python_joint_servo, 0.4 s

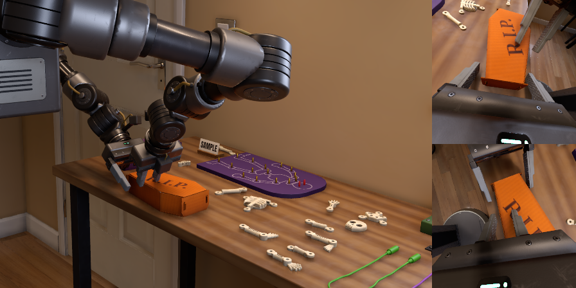R joints 76 23 -113 114 -29 -26 -106, 423 4 862, 14 57 -81, 99 -6 13, 33. L joints 65 39 -113 100 -8 6 -127, 454 75 829, 7 -82 -57, -100 -9 0, 100. Torso joints 789. Base. Camera -293 -1142 1328, 60 75 -27, 79 -62 3
right.servo_j([1.335, 0.395, -1.975, 1.983, -0.510, -0.450, -1.858])
right.gripper.move(0.033)
left.servo_j([1.142, 0.685, -1.971, 1.747, -0.133, 0.109, -2.210])
left.gripper.move(0.100)
torso.move(0.789)
base.move(0.000, 0.000, 0.000)

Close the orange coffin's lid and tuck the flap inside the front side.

right.servo_j([1.444, 0.529, -1.976, 2.099, -0.548, -0.365, -1.792])
right.gripper.move(0.032)
left.servo_j([1.276, 0.879, -1.982, 1.977, -0.254, 0.005, -2.126])
